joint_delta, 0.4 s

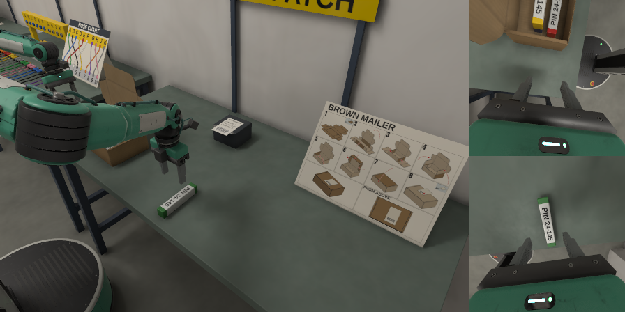R joints 81 80 -107 107 80 -65 24, 464 -490 122, 1 1 -100, 10 -100 -1, 66. L joints 61 58 -84 120 78 -63 -30, 457 192 139, 0 -35 -94, -100 -1 0, 60. Torso joints 725. Base. Camera 34 -1159 758, 58 56 -59, 68 -73 -1

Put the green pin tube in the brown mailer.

R477470466463488556503500 L499499499498499502499500 T502 B500500500
